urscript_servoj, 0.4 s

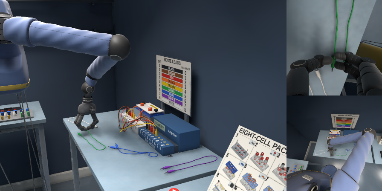R joints 81 33 -119 124 -64 -18 -12, 465 -120 29, -11 2 -99, -98 -16 11, 3, tips 0 -15 159, 15 10 160, -15 11 160. Torso joints 931. Base. Camera 89 -1854 690, 39 89 -25, 91 -41 -2
servoj([1.4159, 0.5688, -2.0834, 2.1564, -1.1125, -0.3200, -0.2148])
rq_move(250)
set_thumb([0.000, -0.015, 0.159])
set_index([0.015, 0.010, 0.160])
set_middle([-0.015, 0.011, 0.160])
set_torso([0.931])
set_base([0.000, 0.000, 0.0000])

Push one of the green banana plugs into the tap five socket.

servoj([1.5291, 0.5794, -1.9905, 2.1890, -1.2029, -0.1709, 0.2621])
rq_move(255)
set_thumb([0.000, -0.008, 0.155])
set_index([0.015, 0.006, 0.158])
set_middle([-0.015, 0.006, 0.158])
set_base([0.000, 0.000, -0.0001])
